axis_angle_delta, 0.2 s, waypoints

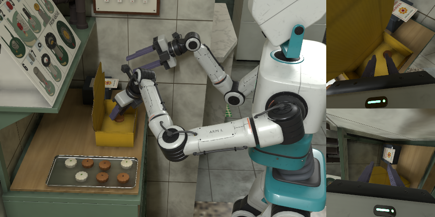R 642 -186 191, 88 23 -42, -41 -11 -91, 51. L 641 -1 69, 51 -23 -83, -43 -91 0, 34. Base. Camera 133 1212 964, 22 -81 -55, -96 -28 3

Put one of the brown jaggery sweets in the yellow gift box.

left position: 0.2 -1.5 -0.1; rotation: -0.06 -0.02 -1.00 8.0; gripper: 5.0
base: 0.0 0.0 0.0
